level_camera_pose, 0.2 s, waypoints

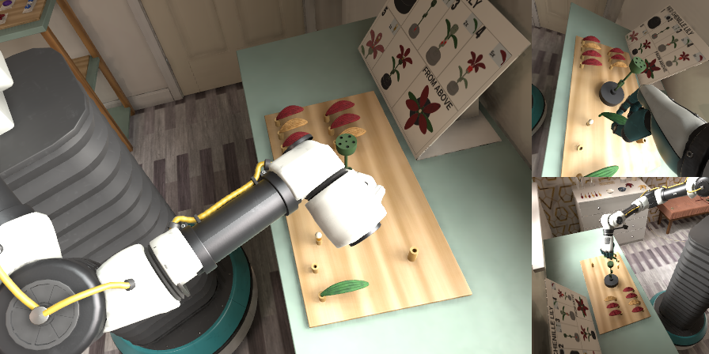R 35 589 328, -11 99 1, 38 4 93, 6, tips 15 31 124, 16 60 125, 6 44 71, -10 41 62, -21 40 57. Base. Camera 712, -13 80 58, 99 16 0
R509647332489599501538504593006t500500500i500500500m500500500r500500500l500500500 B500500500

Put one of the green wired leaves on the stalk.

R509645335490599501555505584000t500503499i500497499
